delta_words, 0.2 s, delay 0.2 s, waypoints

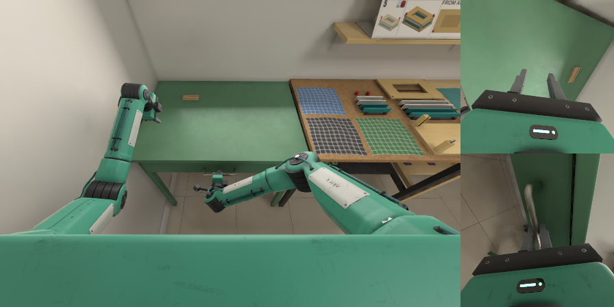R -55 808 431, 1 50 87, 1 -87 50, 12. L -344 594 632, 1 91 42, 1 -42 91, 45. Base. Head 0 55. Camera 1503, 0 82 57, 100 0 0

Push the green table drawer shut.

R right 1 away 12 tipaway 0 close 3 L near 1 B499500500 E500499
